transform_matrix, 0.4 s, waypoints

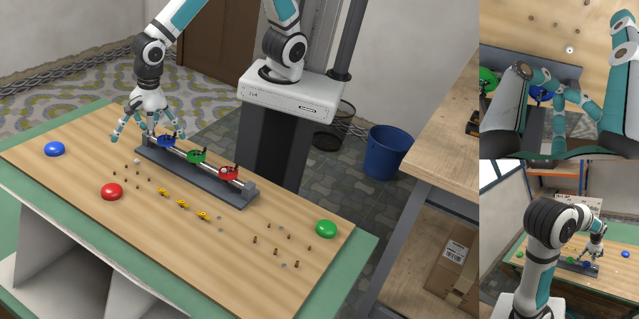R 468 -265 115, 1 0 -100, -81 -59 0, 11, tips 0 -13 132, 95 -31 142, 8 12 132, -8 11 132, -94 -31 143. Base. Camera 1396 268 812, -78 -21 -58, -34 93 12
matrix: 0.586 -0.810 0.009 0.468 -0.811 -0.586 -0.004 -0.265 0.008 -0.005 -1.000 0.115; gripper: 0.011; thumb: 0.000 -0.013 0.132; index: 0.095 -0.031 0.142; middle: 0.008 0.012 0.132; ring: -0.008 0.011 0.132; little: -0.094 -0.031 0.143
base: 0.000 0.000 0.000

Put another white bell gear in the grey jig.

matrix: 0.590 -0.807 0.007 0.426 -0.807 -0.590 0.002 -0.241 0.002 -0.006 -1.000 0.114; gripper: 0.000; thumb: 0.000 -0.010 0.130; index: 0.095 -0.031 0.143; middle: 0.007 0.009 0.130; ring: -0.006 0.008 0.130; little: -0.094 -0.030 0.143
